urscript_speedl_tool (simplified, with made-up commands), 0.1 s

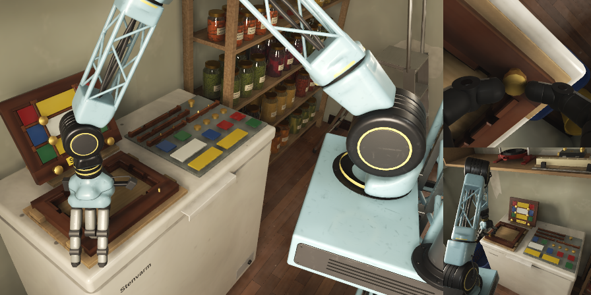R -277 731 662, 0 100 0, 2 0 -100, 20, tips 0 -25 158, 30 113 166, 0 18 160, -30 112 167. Base. Camera 1649, 2 58 81, 100 -4 0

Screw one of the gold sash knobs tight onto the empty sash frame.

speedl(in_tool([-0.006, 0.000, 0.000, 0.01, 0.01, 2.00]), a=5)
rq_move(246)
set_thumb([0.000, 0.010, 0.000])
set_index([0.000, 0.000, 0.000])
set_middle([0.000, -0.010, -0.010])
set_ring([0.000, -0.012, 0.007])
set_base([0.000, 0.000, 0.00])
